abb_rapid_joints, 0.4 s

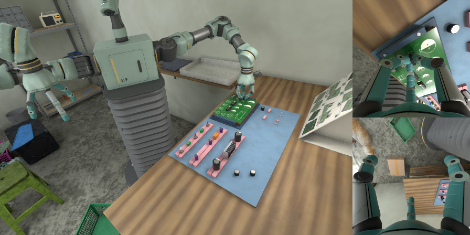R joints 111 58 -75 122 -119 144 103, 354 -281 318, 0 0 -100, 0 100 0, 142, tips 0 -82 147, 71 41 147, -71 41 147. L joints 61 109 -83 112 -112 78 14, 225 592 64, 2 1 -100, 84 54 2, 2, tips 0 11 146, 5 -6 144, -6 -6 144. Torso joints 336. Base. Camera 996 19 624, -79 16 -59, 28 95 -12
T_ROB_R: MoveAbsJ [110.7,58.4,-75.1,121.8,-118.7,143.5,103.4], vmax, fine, tool0;
T_ROB_R: g_MoveTo 142.1;
T_ROB_R: Set_thumb [0.0,-81.8,146.7];
T_ROB_R: Set_index [70.7,40.8,146.7];
T_ROB_R: Set_middle [-70.7,40.8,146.7];
T_ROB_L: MoveAbsJ [61.0,109.4,-83.4,111.9,-111.7,77.9,13.5], vmax, fine, tool0;
T_ROB_L: g_MoveTo 1.9;
T_ROB_L: Set_thumb [0.0,10.7,145.7];
T_ROB_L: Set_index [4.9,-6.1,143.5];
T_ROB_L: Set_middle [-5.8,-5.9,143.8];
Set_torso [336.2];
Set_base [0.0,0.0,0.0];

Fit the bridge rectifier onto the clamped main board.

T_ROB_L: MoveAbsJ [60.9,109.0,-84.5,111.8,-111.9,76.5,14.3], vmax, fine, tool0;
T_ROB_L: g_MoveTo 22.1;
T_ROB_L: Set_thumb [0.0,-13.9,129.5];
T_ROB_L: Set_index [-18.7,11.0,122.5];
T_ROB_L: Set_middle [19.1,11.1,121.8];
Set_base [-0.1,-0.1,0.0];
